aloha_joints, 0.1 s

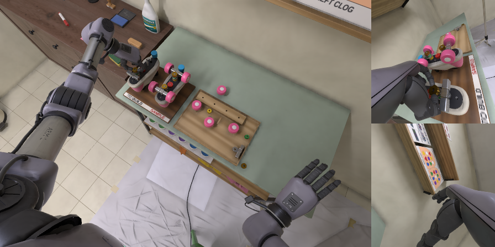R joints -26 0 136 123 21 -151, 443 -255 299, 75 -49 -44, 58 16 80, 96, tips 15 -12 123, 26 105 124, 5 106 125, -16 106 122, -40 102 103. L joints 36 38 50 66 -85 -80, 536 521 160, 2 0 -100, -56 83 -1, 10, tips 16 -28 108, 22 -61 109, 5 -45 62, -12 -43 56, -28 -40 50. Torso joints 602. Base. Head 33 69. Camera 207 30 869, 30 20 -93, 54 -84 0
[0.636, 0.657, 0.877, 1.154, -1.482, -1.397, 0.10, 0.016, -0.028, 0.108, 0.022, -0.061, 0.109, 0.005, -0.045, 0.062, -0.012, -0.043, 0.056, -0.028, -0.040, 0.050, -0.462, 0.004, 2.373, 2.150, 0.363, -2.635, 1.00, 0.015, -0.012, 0.123, 0.026, 0.105, 0.124, 0.005, 0.106, 0.125, -0.016, 0.106, 0.122, -0.040, 0.102, 0.103, 0.602, 0.000, 0.000, 0.000, 0.575, 1.201]

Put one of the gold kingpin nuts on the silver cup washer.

[0.720, 0.635, 0.758, 1.115, -1.545, -1.524, 0.00, 0.017, -0.036, 0.105, 0.021, -0.054, 0.106, 0.005, -0.045, 0.062, -0.012, -0.042, 0.056, -0.027, -0.040, 0.051, -0.462, 0.007, 2.374, 2.153, 0.365, -2.635, 1.00, 0.015, -0.012, 0.123, 0.026, 0.105, 0.124, 0.005, 0.106, 0.125, -0.016, 0.106, 0.122, -0.040, 0.102, 0.103, 0.602, 0.000, 0.000, 0.000, 0.572, 1.200]
